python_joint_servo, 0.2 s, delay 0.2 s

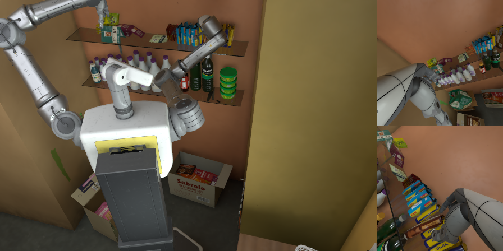R joints 80 -2 70 110 164 101 106, 720 -384 1398, 51 -19 -84, 85 25 46, 31, tips 13 18 134, 17 83 135, 7 47 80, -11 43 72. L joints 141 61 -82 104 109 -91 74, 519 85 1599, 0 0 -100, -100 0 0, 104, tips 9 10 133, 25 -112 135, 6 -113 135, -11 -113 131. Torso joints 860. Camera -836 -187 2164, 74 -3 -67, -9 -99 -5
right.servo_j([1.401, -0.040, 1.230, 1.923, 2.861, 1.771, 1.843])
right.gripper.move(0.031)
right.move_thumb(0.013, 0.018, 0.134)
right.move_index(0.017, 0.083, 0.135)
right.move_middle(0.007, 0.047, 0.080)
right.move_ring(-0.011, 0.043, 0.072)
left.servo_j([2.458, 1.067, -1.438, 1.817, 1.907, -1.592, 1.286])
left.gripper.move(0.104)
left.move_thumb(0.009, 0.010, 0.133)
left.move_index(0.025, -0.112, 0.135)
left.move_middle(0.006, -0.113, 0.135)
left.move_ring(-0.011, -0.113, 0.131)
torso.move(0.860)

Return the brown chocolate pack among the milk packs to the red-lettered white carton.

right.servo_j([1.475, 0.041, 1.297, 1.795, 2.809, 1.941, 1.597])
right.move_thumb(0.014, 0.018, 0.134)
right.move_ring(-0.011, 0.043, 0.071)
